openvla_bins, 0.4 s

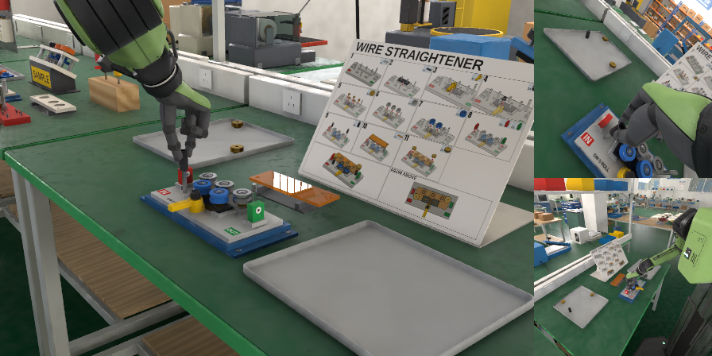R -146 -47 1035, -2 94 33, 57 -26 78, 4, tips 15 33 124, 16 58 125, 7 45 63, -10 43 56. Base. Camera 423, 1 -94 -35

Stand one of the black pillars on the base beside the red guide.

127 135 131 128 126 127 0 128 128 128 128 128 128 128 128 128 128 128 128 128 128 128
